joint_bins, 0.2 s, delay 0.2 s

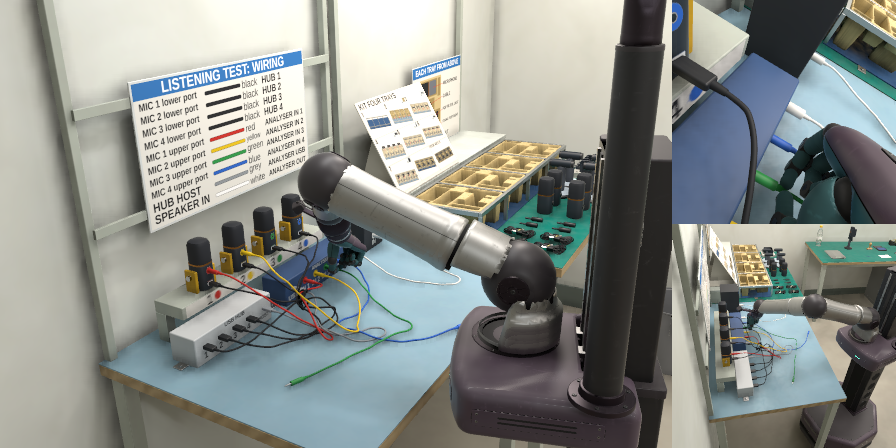R joints 7 68 -56 81 40 33 51, 491 -446 27, 19 3 -98, -30 -95 -8, 0, tips 17 38 105, 19 54 107, 7 43 66, -10 41 60, -21 40 54. Torso joints 625. Base. Camera 62 1009 729, 26 -90 -35, -96 -27 -4

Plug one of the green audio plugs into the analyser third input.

128 128 128 128 128 128 128 18 128 128 128 128 128 128 128 128 129 128 128 128 128 128 129 128 128 128 128
